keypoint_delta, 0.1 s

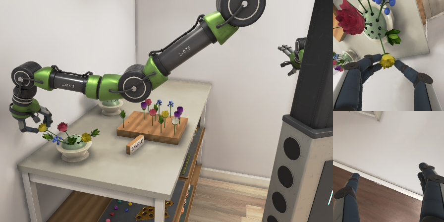R 633 309 1455, -5 22 97, -39 -90 18, 126, tips 0 -75 146, 12 74 147, -12 74 147. L -452 475 943, 12 84 52, -72 44 -54, 26, tips 0 21 145, 12 -22 146, -12 -22 146. Base. Camera 1471, 1 39 92, 100 -3 0

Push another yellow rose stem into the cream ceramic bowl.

R500500500500500500500500500i500500500m500500500 L510509503510493508489506492t500494498i500505499m500506498 B500500500
